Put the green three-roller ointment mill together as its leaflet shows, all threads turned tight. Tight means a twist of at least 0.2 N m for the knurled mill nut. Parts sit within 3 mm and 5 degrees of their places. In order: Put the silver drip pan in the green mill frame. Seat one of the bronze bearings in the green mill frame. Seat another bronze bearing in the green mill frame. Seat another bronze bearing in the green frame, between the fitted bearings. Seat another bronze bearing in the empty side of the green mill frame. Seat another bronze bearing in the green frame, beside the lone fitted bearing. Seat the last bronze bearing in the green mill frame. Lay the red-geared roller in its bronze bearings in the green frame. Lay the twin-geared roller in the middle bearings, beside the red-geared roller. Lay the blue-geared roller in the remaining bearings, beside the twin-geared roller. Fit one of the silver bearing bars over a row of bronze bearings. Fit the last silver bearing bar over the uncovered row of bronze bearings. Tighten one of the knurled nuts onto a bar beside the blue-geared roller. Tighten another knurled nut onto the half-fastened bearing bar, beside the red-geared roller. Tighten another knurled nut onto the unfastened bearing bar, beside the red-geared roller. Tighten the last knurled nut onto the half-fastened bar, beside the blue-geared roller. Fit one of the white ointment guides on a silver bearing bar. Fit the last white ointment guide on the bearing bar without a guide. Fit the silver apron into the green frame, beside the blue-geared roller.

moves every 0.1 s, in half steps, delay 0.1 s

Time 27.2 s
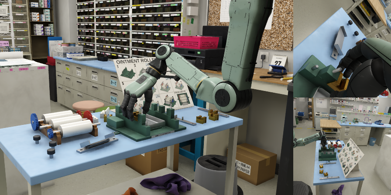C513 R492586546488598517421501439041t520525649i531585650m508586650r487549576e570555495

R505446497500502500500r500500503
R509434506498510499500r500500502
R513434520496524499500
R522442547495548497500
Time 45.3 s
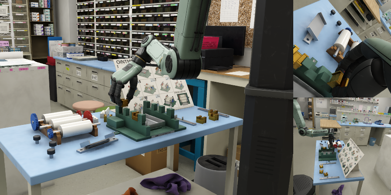C513 R477577566487598517421500439022t520535648i531577649m508576650r487552567e530530498

R500508500
R501512498
R501516498
R500522500
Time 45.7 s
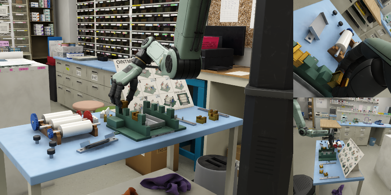C513 R477580566486598517423500437022t520535648i531577649m508576650r487552567e530530498

R500524500
R499522498
R499518498
R501512498
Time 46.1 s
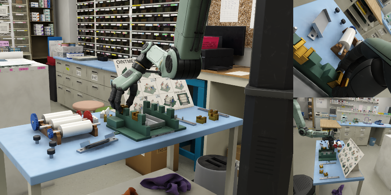C513 R476585566486598517423500437022t519535648i531577649m508576650r487552567e530530497

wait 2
R498502499t500511497i499496499m500494498
Rt500504499i500499500m500498499
Rt500499500i500501500m500501500
R500500500
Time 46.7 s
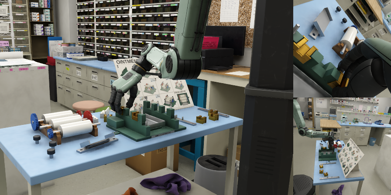C513 R476586566486598517423500437025t519533648i531578649m508577650r487552567e530530497

Ri500501500m500501500
Rt500499500i500501500m500501500
Rt500497500i500503500m500503500
Rt500493500i500507500m500508500r500498504
Ri500507500m500508500r500498506
Rr500499506
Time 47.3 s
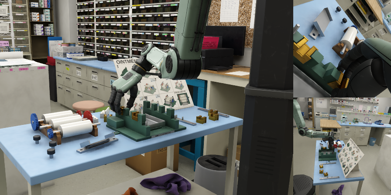C513 R476586566486598517423500437035t519528649i531582649m509582650r487551569e530530497

R500496500t500499500r500499507
R500480500r500499506
R500464500r500498505
R500460500r500499503
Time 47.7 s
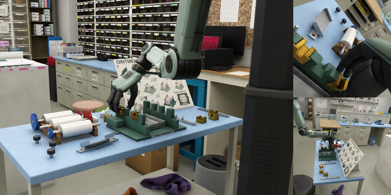C513 R476583566486598517422500437041t519526648i531586649m509586650r487549577e530530497

R500468500
R500482500r500500501
hold
hold
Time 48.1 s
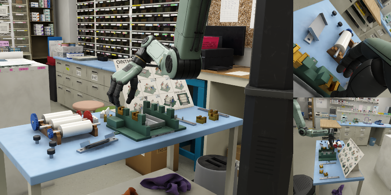C513 R476577566486598517423500437041t519526649i531586649m509586650r487548579e530530498

hold
Rt500499500i499502501m500499500
Rt500491502i498512503m499491496
Rt500477502i495526502m498471473
Rt500467500i494532499m499470455
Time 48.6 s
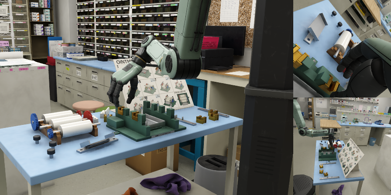C513 R476578566486598517423500437050t519517650i529598652m508574643r487548579e530530498

Rt501472498i494527496m500480453
Rt500482496i493515496m501493470
Rt500492498i495506498m501497487
Rm500498492
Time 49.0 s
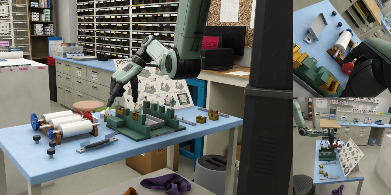C513 R476578566486598517423500437081t519489648i520625648m508553595r487548579e530530498

Rm500500495
hold
R488492513499506498500t500508501i500496501
R467482537495516495500t500512502i500493502
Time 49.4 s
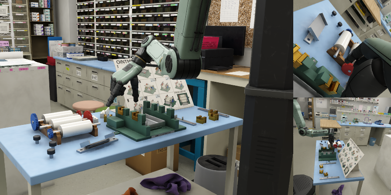C513 R476577567487598517421500438081t519488648i520624649m508552590r487548579e530529499

R446486562489534493500t500514501i500491501
R428504582482556491500t500512500i500490501
R433530581477562492500t500510500i500490500
R447556565481556495500t500509500i500490500
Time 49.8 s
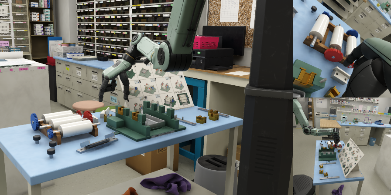C513 R462578582498600506405500470058t519505649i520612650m508552590r487548579e522523513

R469564539488540497500t500509500i500489500
R486552515496520499500t500510500i500489500
R498532501t500510500i500489500
Rt500509500i500489500
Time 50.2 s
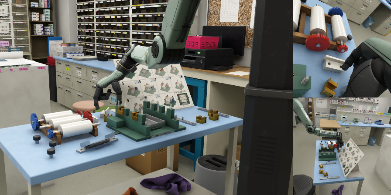C513 R458590587501600499401501489040t519516649i520598650m508552590r487548579e519520518

Rt500501500i500497500m500500499
Rt500497500
Rt500500499i500498500
R500512500
